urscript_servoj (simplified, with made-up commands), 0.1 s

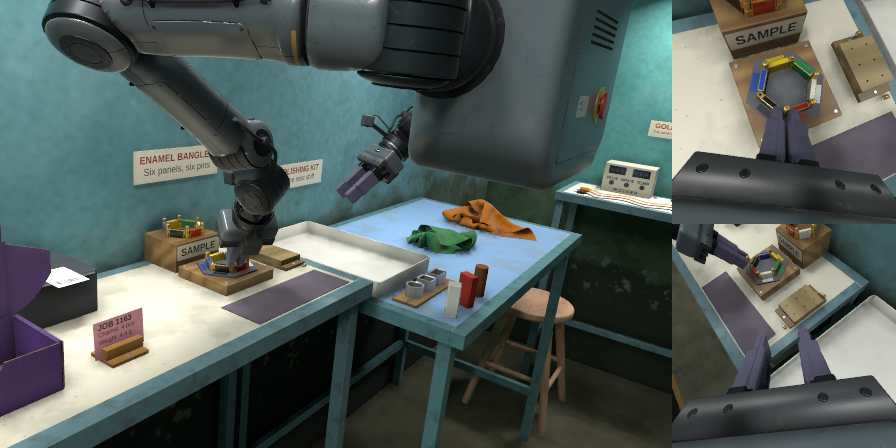R joints 55 89 -79 129 -29 5 -116, 400 -250 159, 36 63 -68, 87 -50 0, 35. L joints 91 24 -126 116 -29 -44 -47, 457 25 62, 53 -31 -79, -50 -86 0, 7. Torso joints 555. Base. Camera -237 770 436, 52 -81 -28, -82 -56 9
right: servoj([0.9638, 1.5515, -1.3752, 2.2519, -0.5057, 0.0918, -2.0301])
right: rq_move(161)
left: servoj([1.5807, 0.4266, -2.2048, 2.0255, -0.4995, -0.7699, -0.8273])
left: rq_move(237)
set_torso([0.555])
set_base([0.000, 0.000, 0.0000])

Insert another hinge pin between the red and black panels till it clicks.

left: servoj([1.5690, 0.4242, -2.2125, 2.0139, -0.4805, -0.7698, -0.8414])
left: rq_move(255)
